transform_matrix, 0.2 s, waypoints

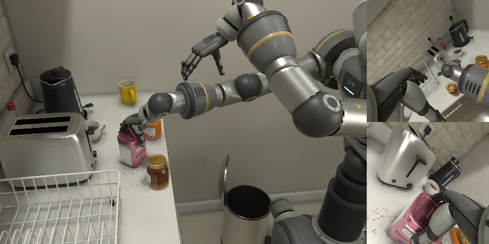R 812 -145 997, 9 -6 -99, 76 -64 11, 77, tips 15 -5 104, 17 88 104, 3 81 106, -11 81 102, -24 79 90. L 600 -6 1293, 0 0 -100, -100 0 0, 81, tips 13 10 103, 18 -89 104, 3 -90 105, -11 -90 102, -24 -88 86. Camera 756 782 1663, -11 -83 -55, -99 13 0
right matrix: 0.643 0.761 0.086 0.812 0.766 -0.640 -0.064 -0.145 0.006 0.107 -0.994 0.997; gripper: 0.077; thumb: 0.015 -0.005 0.104; index: 0.017 0.088 0.104; middle: 0.003 0.081 0.106; ring: -0.011 0.081 0.102; little: -0.024 0.079 0.090
left matrix: -0.001 -1.000 0.000 0.600 -1.000 0.001 0.000 -0.006 0.000 0.000 -1.000 1.293; gripper: 0.081; thumb: 0.013 0.010 0.103; index: 0.018 -0.089 0.104; middle: 0.003 -0.090 0.105; ring: -0.011 -0.090 0.102; little: -0.024 -0.088 0.086

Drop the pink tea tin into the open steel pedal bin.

right matrix: 0.643 0.761 0.086 0.812 0.765 -0.640 -0.068 -0.146 0.003 0.110 -0.994 1.009; gripper: 0.062; thumb: 0.013 0.036 0.101; index: 0.017 0.057 0.108; middle: 0.004 0.062 0.104; ring: -0.010 0.069 0.102; little: -0.023 0.080 0.090
left matrix: -0.001 -1.000 0.000 0.600 -1.000 0.001 0.000 -0.006 0.000 0.000 -1.000 1.294
